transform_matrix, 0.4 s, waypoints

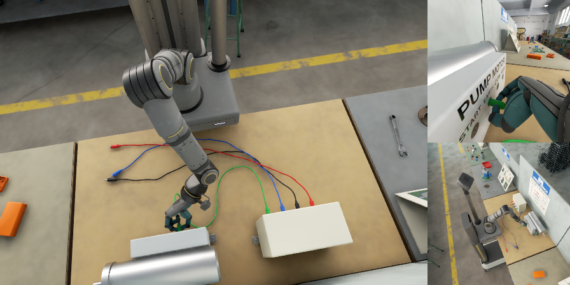R 511 -84 59, 69 -5 -72, -7 -100 0, 3, tips 14 27 90, 15 47 93, 5 38 53. Base. Camera 617 35 918, -41 5 -91, 19 98 -3
matrix: 0.716 -0.068 0.695 0.511 -0.048 -0.998 -0.049 -0.084 0.697 0.002 -0.717 0.059; gripper: 0.003; thumb: 0.014 0.027 0.090; index: 0.015 0.047 0.093; middle: 0.005 0.038 0.053
base: 0.000 0.000 0.000

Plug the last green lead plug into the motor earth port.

matrix: 0.716 -0.062 0.696 0.502 -0.043 -0.998 -0.045 -0.090 0.697 0.002 -0.717 0.086; gripper: 0.009; thumb: 0.014 0.022 0.090; index: 0.015 0.053 0.092
